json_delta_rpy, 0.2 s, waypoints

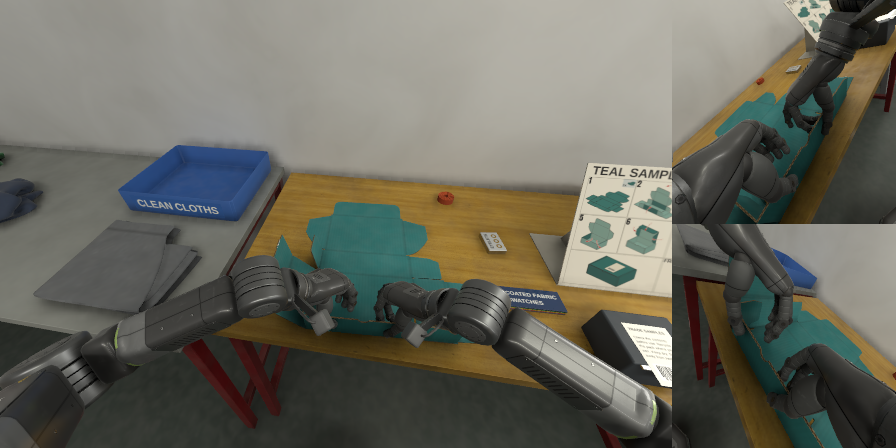R 413 -50 44, -5 21 -98, 81 59 8, 0, tips 22 30 126, 23 46 119, 6 34 104, -13 104 122, -28 101 104. L 403 44 78, -2 -20 -98, -83 54 -10, 31, tips 15 -24 124, 21 -70 125, 4 -70 125, -12 -71 121, -27 -73 109. Base. Head 7 38. Camera 106 11 586, 74 10 -66, 13 -99 -1

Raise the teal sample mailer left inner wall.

{"right": {"position": {"x": -1.4, "y": -0.5, "z": -4.8}, "rotation": {"roll": -0.3, "pitch": 0.4, "yaw": 0.3}, "thumb": {"thumb_x": -4.9, "thumb_y": 24.3, "thumb_z": -7.5}, "index": {"index_x": -4.0, "index_y": -9.5, "index_z": -5.5}, "middle": {"middle_x": 0.8, "middle_y": -7.1, "middle_z": -7.9}, "ring": {"ring_x": -0.1, "ring_y": 0.2, "ring_z": 0.0}, "little": {"little_x": -0.3, "little_y": 1.6, "little_z": -0.4}}, "left": {"position": {"x": 0.7, "y": 0.1, "z": -26.2}, "rotation": {"roll": 0.0, "pitch": -0.1, "yaw": 0.0}, "thumb": {"thumb_x": 0.1, "thumb_y": 0.3, "thumb_z": 0.1}, "index": {"index_x": 0.0, "index_y": 0.1, "index_z": 0.0}, "middle": {"middle_x": 0.0, "middle_y": -0.2, "middle_z": 0.1}, "ring": {"ring_x": -0.2, "ring_y": -0.4, "ring_z": 0.3}, "little": {"little_x": -0.2, "little_y": -0.1, "little_z": -0.2}}}
